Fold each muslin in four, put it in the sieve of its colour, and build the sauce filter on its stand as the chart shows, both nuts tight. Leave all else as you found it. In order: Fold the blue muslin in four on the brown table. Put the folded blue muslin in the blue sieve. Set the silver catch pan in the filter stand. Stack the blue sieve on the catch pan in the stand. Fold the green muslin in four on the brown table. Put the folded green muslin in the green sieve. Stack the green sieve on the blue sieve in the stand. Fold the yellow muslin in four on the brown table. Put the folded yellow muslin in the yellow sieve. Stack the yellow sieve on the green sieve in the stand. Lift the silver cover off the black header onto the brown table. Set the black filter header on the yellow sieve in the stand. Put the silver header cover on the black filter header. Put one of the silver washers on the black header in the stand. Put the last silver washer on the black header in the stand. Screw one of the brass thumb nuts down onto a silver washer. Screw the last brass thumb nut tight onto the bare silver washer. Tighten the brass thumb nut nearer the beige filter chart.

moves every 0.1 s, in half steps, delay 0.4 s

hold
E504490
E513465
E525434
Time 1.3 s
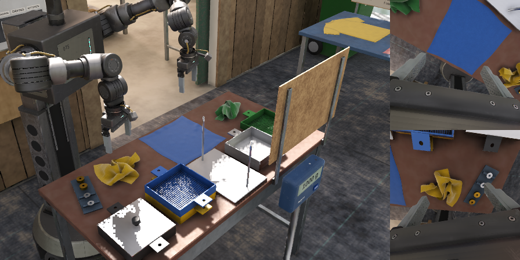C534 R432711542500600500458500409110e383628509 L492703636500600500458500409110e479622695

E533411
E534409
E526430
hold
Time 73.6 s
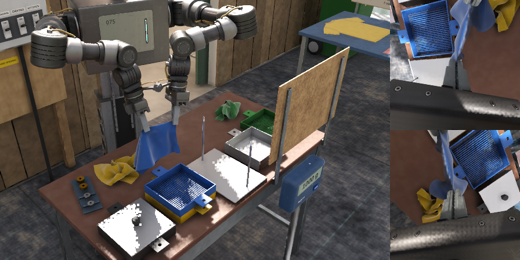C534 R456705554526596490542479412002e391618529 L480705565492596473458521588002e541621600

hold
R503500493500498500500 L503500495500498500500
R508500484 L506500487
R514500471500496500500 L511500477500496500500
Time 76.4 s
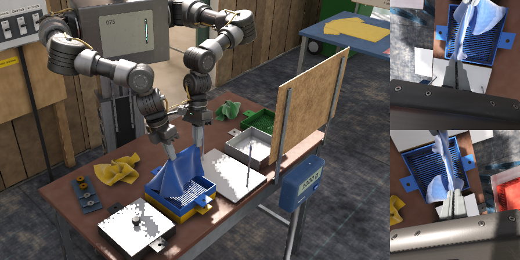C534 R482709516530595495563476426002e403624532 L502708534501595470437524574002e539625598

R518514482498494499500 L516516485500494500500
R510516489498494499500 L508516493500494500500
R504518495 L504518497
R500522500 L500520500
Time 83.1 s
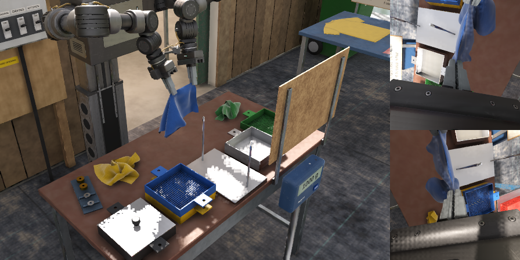C534 R479690594540591488566462435002e419606555 L498690613513591460434538564002e534606673

hold
hold
hold
hold
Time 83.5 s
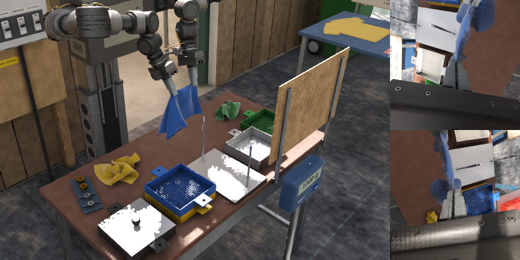C534 R480690594540591488567463436002e420606555 L498690614513591461433537564002e534606674

hold
hold
hold
hold
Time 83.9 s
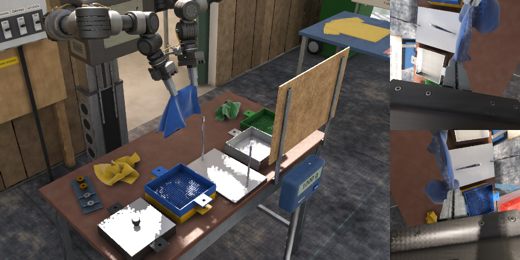C534 R480690593540591489567463435002e420606555 L498690613513591461433537564002e534606674

hold
hold
hold
hold
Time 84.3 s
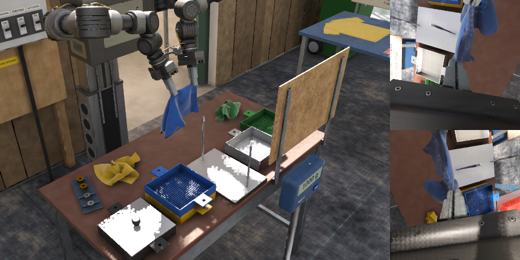C534 R480690594540591489567463436002e420606555 L498690613513591461433537564002e534606674

hold
hold
hold
hold
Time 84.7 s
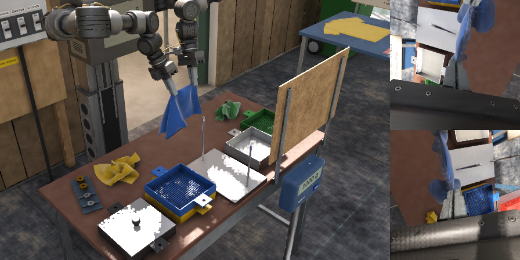C534 R480690594540591489567463436002e420606555 L498690613513591461433537564002e534606674

R499500501 L499500501
R493502510 L493502510
R484506521 L484508521
R475512535 L475512535
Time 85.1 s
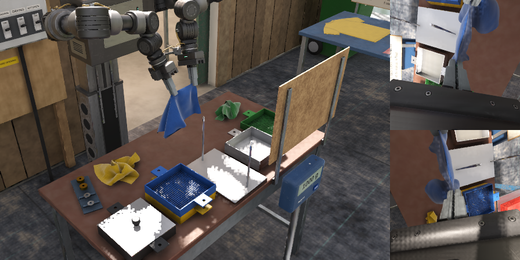C534 R480690594540591489567463436002e420606555 L498690613513591461433537564002e534606674

R470518543e528484529 L470518543
R468522548e535474539 L468520548e486488486
R468522548e538478542 L468524548e479478481
R470524546 L470524543e478482477
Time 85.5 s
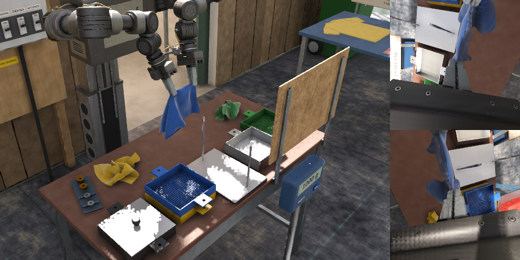C534 R478691595540591489567463435002e421606556 L497691615513591461433538564002e534606674

R471526539 L471526539e483500474
R474526536499500501500 L475526535500502500500e483510474
R477528534 L478528532e485512473
R481528532500500503500 L481528532501500501500e479502473
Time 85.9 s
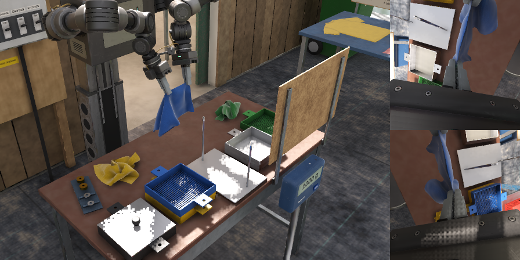C534 R473695604540591488566462436002e427603562 L491695624513591461433538564002e532604671

R485526528e529530519 L478528529503500503500e440442464
R483528525504500504500e524538510 L481530527504500504500e402398459
R480532525506500506500 L484532524506500506500e385400456
R480536525507500504500 L484534524507500507500e416448465
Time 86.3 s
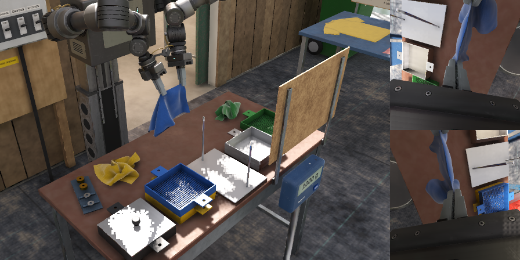C534 R467700612540591488567462436002e435604569 L486700631513591460434538565002e528605666

R485540528507500507500 L487536524507500507500e471504476
R491542525507500507500 L491540525508500509500e521544490
R497540520507500507500 L495542521508500509500e551562501
R497542511507500507500 L497542511507500507500e562570509
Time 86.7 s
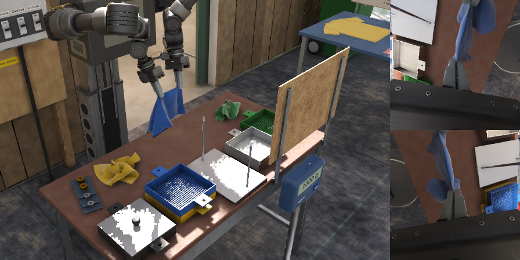C534 R464706617537592490568466435002e440611572 L483706637511592463433535565002e512591657

R499540501507500507500 L499540501506500506500e565572518
R503538494507500507500 L503538494506500506500e565570526
R510538490507500507500 L510538490506500506500e567570535
R517538486507500507500 L517538486507500507500e564570540
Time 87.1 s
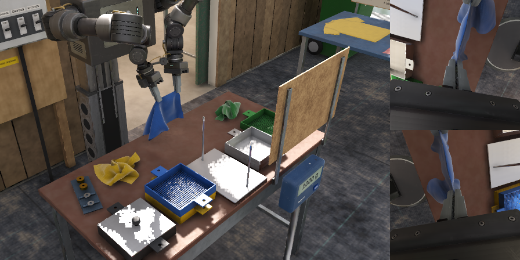C534 R462714622533594494569472433002e443619573 L481714641506594467431528567002e511596654

R521540482506500506500 L521540485507500507500e559570543
R523538481506500506500 L521538482506500506500e550568543
R520536480506500506500 L520536480504498507500e542566540
R520534480507500504500 L520534480506498506500e535566536
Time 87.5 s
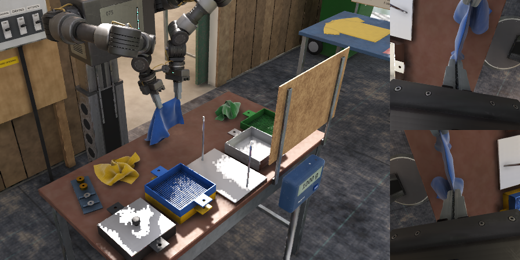C534 R462722621528596498570478432002e440628568 L481722640502596471431522568002e524610659

R520532480507500504500 L521534482506500506500
R520536480506500506500 L521536482506500506500
R521534482506500506500 L522534479503500506500
R522534479506500506500 L522532479504500504500
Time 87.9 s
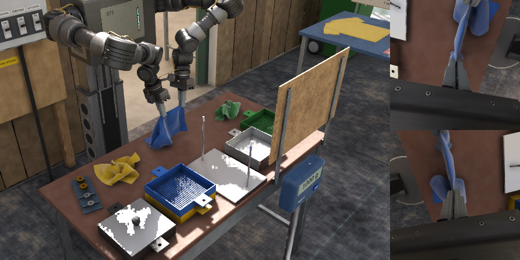C534 R467730618524597502571484431002e436636563 L485729637498597476429516569002e534624667

R522532479506500506500 L523532481506500506500
R523532478506500506500 L523532478506500506500
R524530479504500504500 L523532478506500506500
R524530479504500504500 L524530479504500504500
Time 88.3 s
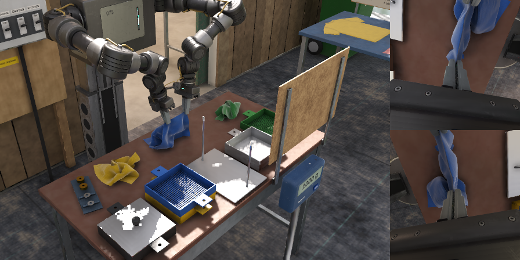C534 R471736614520598506571490431002e432642560 L490736633494598479429510569002e538632672

R522528479506500506500 L524528479504500504500
R522526479 L522526479504500504500
R522524479503500503500 L522524479504500504500e499530501
R520526480 L522524479e500534506
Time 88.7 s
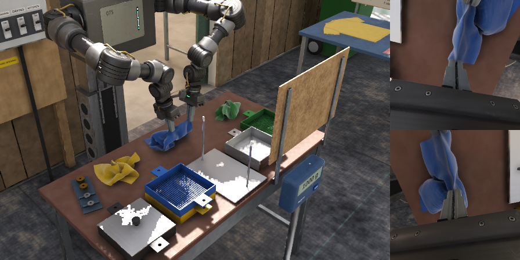C534 R475743610517598510572495430002e431647559 L494743629490598483429505570002e539637673

R523524481 L521524482
R523520481 L520522480
R520520480 L520522480
R519520479 L522520479
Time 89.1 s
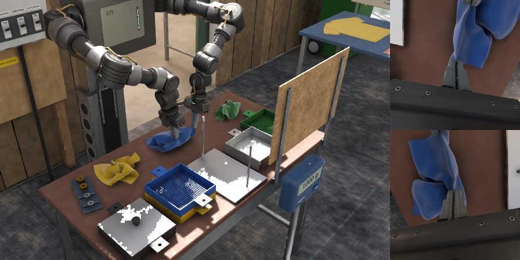C534 R480748606514598513572499430002e431650560 L499748625487598486429501570002e539642672

R520520480 L520520480
R520520480 L520518480
R521518482 L520518480
R517514483 L517514483
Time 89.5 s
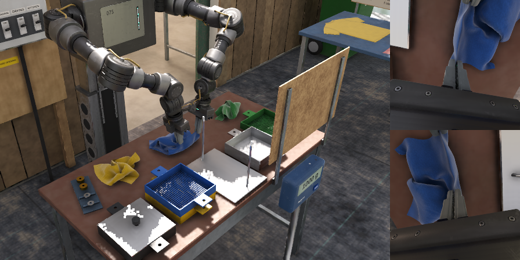C534 R484753602513598513572500431002e432653562 L503753621487598486429500570002e538647672

R513510487 L513510487
R509506492 L507506493
hold
hold
